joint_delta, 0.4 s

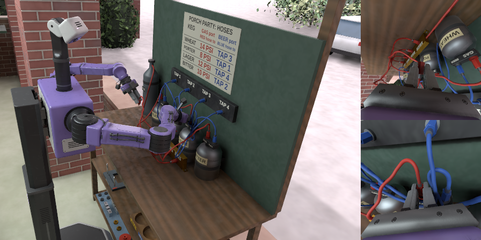R joints 86 38 84 98 9 49 62, 681 -62 244, 87 31 -39, 34 -94 2, 16. L joints 81 81 104 121 80 67 128, 501 239 250, 39 -47 -79, 90 37 23, 17. Torso joints 759. Base. Camera -166 -1292 984, 48 75 -45, 86 -50 8

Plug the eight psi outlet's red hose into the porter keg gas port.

R494494503487496494505484 L502496496495497507491483 B500500500
